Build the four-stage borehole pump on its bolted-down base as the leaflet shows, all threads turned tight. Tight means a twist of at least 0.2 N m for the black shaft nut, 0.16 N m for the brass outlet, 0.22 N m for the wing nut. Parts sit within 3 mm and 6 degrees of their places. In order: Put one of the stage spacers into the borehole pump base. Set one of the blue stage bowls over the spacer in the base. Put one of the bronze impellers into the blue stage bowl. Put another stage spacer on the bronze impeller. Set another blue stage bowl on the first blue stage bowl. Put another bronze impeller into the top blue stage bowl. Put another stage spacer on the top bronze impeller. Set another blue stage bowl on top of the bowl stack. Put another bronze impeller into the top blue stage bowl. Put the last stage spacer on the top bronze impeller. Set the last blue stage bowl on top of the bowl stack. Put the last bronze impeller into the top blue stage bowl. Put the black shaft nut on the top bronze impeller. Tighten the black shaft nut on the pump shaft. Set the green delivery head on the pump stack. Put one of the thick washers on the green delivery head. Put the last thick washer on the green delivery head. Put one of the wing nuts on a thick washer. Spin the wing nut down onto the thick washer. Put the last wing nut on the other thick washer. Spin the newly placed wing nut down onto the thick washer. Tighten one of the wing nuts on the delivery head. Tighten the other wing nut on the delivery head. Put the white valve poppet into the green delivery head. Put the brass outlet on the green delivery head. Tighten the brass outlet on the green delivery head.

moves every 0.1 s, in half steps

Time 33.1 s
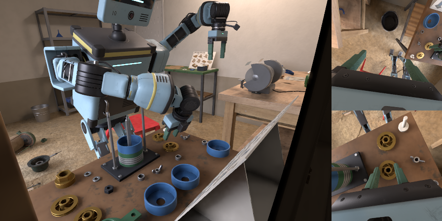C519 R500590426469586540579500561040e444521391 L562517496500600499432499427110e539469569

R500502500
hold
R500504500
R500514500
R500524500
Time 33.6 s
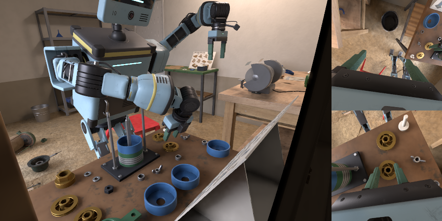C519 R500591426469586540579500561040e444522391 L562517496500600499432499427110e539469569

R500530500
R502528500
R500524500
R500516500498500498473
hold
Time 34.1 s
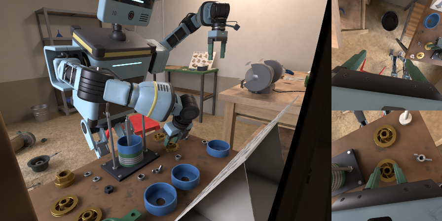C519 R500598426470587539579500561030e445526392 L562517496500600499432499427110e539469569

R500500500500500500500
hold
R500494500
R500480500
R500454500500498500500
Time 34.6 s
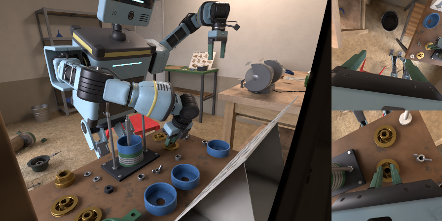C519 R500596426470587539579500561022e445525391 L562517496500600499432499427110e539469569

R498420498
R496396498500496500500e491436493
R492384497500494500500
R487378493500492502500
R483380489500492502500
